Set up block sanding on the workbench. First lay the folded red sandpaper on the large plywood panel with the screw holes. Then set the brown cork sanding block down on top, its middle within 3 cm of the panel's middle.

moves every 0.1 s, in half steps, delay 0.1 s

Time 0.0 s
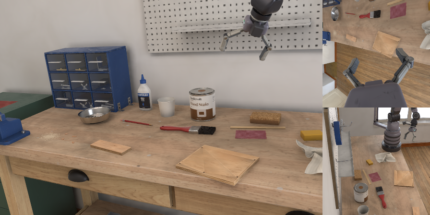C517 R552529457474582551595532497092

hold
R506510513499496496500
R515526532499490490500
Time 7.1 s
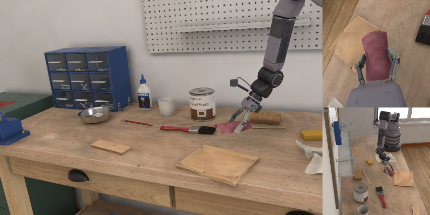C517 R550593494437576484476500597058

R453508435500462500500
R451514434500464500500
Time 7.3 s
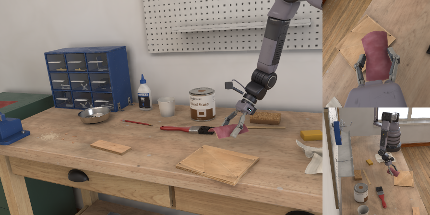C517 R545594487439576475462500593058

R450524435500474500500
R452532438500484500500
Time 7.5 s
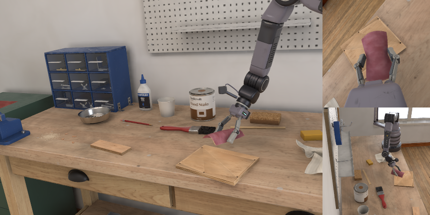C517 R539597480442576469453500588058

R463540450
R474542465
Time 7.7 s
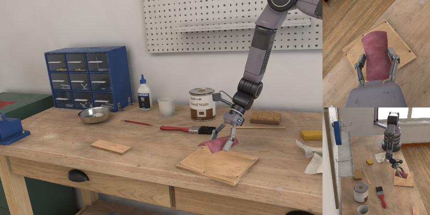C517 R536599476443576467450500587058

R485538481
R493530493
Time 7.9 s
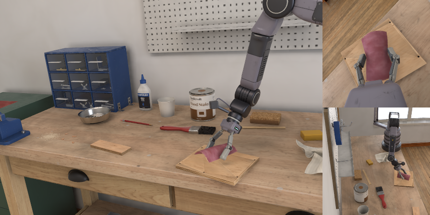C517 R533605472443576467450500587058

R499516499
hold
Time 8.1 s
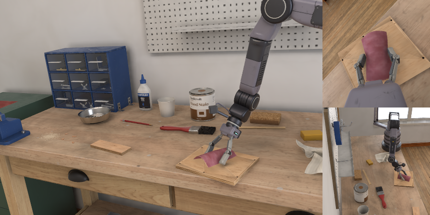C517 R533607472443576467450500587058

R500500500
hold
R500502500500500500534
hold
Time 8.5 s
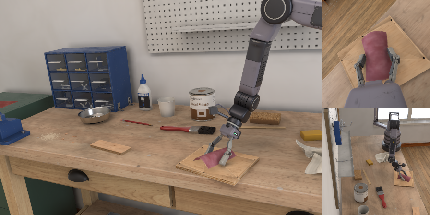C517 R533607472443576468450500587058

R500500500
hold
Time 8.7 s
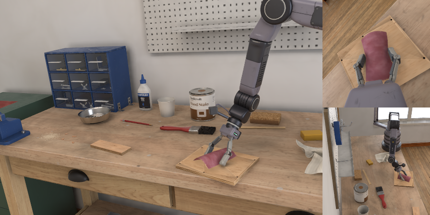C517 R533607472443576468450500587067

hold
hold
